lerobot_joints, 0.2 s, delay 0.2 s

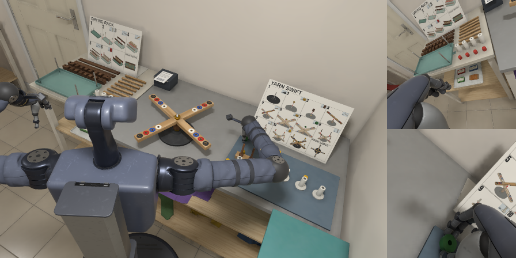R joints 67 82 -79 93 58 -52 51, 533 -548 25, 0 0 -100, 88 -47 0, 24, tips 15 25 125, 24 64 126, 7 64 126, -10 40 66, -22 39 60. L joints 80 98 -50 133 90 -81 37, 380 372 242, 0 0 -100, -100 0 0, 96, tips 15 12 123, 21 -106 124, 4 -106 125, -13 -107 122, -28 -104 102. Torso joints 621. Base. Camera -444 -218 1009, 72 -4 -69, 1 -100 7
{"right_j1.pos": 67.5, "right_j2.pos": 82.3, "right_j3.pos": -79.0, "right_j4.pos": 92.9, "right_j5.pos": 57.8, "right_j6.pos": -51.7, "right_j7.pos": 51.0, "right_grip.pos": 25, "right_thumb_x.pos": 14.8, "right_thumb_y.pos": 24.9, "right_thumb_z.pos": 124.9, "right_index_x.pos": 24.0, "right_index_y.pos": 64.1, "right_index_z.pos": 125.7, "right_middle_x.pos": 6.5, "right_middle_y.pos": 64.1, "right_middle_z.pos": 125.6, "right_ring_x.pos": -9.8, "right_ring_y.pos": 40.2, "right_ring_z.pos": 66.0, "right_little_x.pos": -21.5, "right_little_y.pos": 39.2, "right_little_z.pos": 59.5, "left_j1.pos": 80.2, "left_j2.pos": 98.1, "left_j3.pos": -49.7, "left_j4.pos": 132.5, "left_j5.pos": 90.1, "left_j6.pos": -81.4, "left_j7.pos": 36.7, "left_grip.pos": 100, "left_thumb_x.pos": 15.1, "left_thumb_y.pos": 12.0, "left_thumb_z.pos": 123.1, "left_index_x.pos": 21.1, "left_index_y.pos": -105.7, "left_index_z.pos": 124.2, "left_middle_x.pos": 4.0, "left_middle_y.pos": -106.2, "left_middle_z.pos": 125.3, "left_ring_x.pos": -12.5, "left_ring_y.pos": -106.9, "left_ring_z.pos": 121.5, "left_little_x.pos": -28.1, "left_little_y.pos": -104.4, "left_little_z.pos": 102.2, "t1.pos": 620.8, "forward.pos": 0.0, "left.pos": 0.0, "turn_left.pos": 0.0}

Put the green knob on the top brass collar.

{"right_j1.pos": 67.7, "right_j2.pos": 82.4, "right_j3.pos": -78.8, "right_j4.pos": 93.3, "right_j5.pos": 57.9, "right_j6.pos": -52.2, "right_j7.pos": 50.9, "right_grip.pos": 7, "right_thumb_x.pos": 16.9, "right_thumb_y.pos": 43.4, "right_thumb_z.pos": 119.8, "right_index_x.pos": 22.9, "right_index_y.pos": 56.0, "right_index_z.pos": 123.1, "right_middle_x.pos": 5.5, "right_middle_y.pos": 58.7, "right_middle_z.pos": 122.4, "right_ring_x.pos": -9.8, "right_ring_y.pos": 40.2, "right_ring_z.pos": 63.0, "right_little_x.pos": -20.5, "right_little_y.pos": 39.2, "right_little_z.pos": 56.5, "left_j1.pos": 80.2, "left_j2.pos": 98.1, "left_j3.pos": -49.7, "left_j4.pos": 132.5, "left_j5.pos": 90.1, "left_j6.pos": -81.4, "left_j7.pos": 36.7, "left_grip.pos": 100, "left_thumb_x.pos": 15.1, "left_thumb_y.pos": 12.0, "left_thumb_z.pos": 123.1, "left_index_x.pos": 21.1, "left_index_y.pos": -105.7, "left_index_z.pos": 124.2, "left_middle_x.pos": 4.0, "left_middle_y.pos": -106.2, "left_middle_z.pos": 125.3, "left_ring_x.pos": -12.5, "left_ring_y.pos": -106.9, "left_ring_z.pos": 121.5, "left_little_x.pos": -28.1, "left_little_y.pos": -104.4, "left_little_z.pos": 102.2, "t1.pos": 620.8, "forward.pos": 0.0, "left.pos": 0.0, "turn_left.pos": 0.0}
